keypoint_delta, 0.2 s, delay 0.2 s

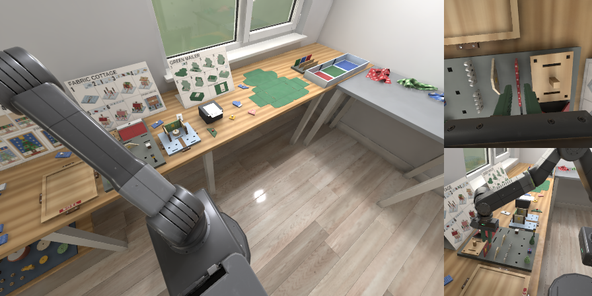R -616 610 505, 0 100 0, -54 0 84, 20. Base. Camera 706, 0 80 60, 100 0 0

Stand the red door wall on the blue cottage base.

R498529500501501500501501500 B500500500
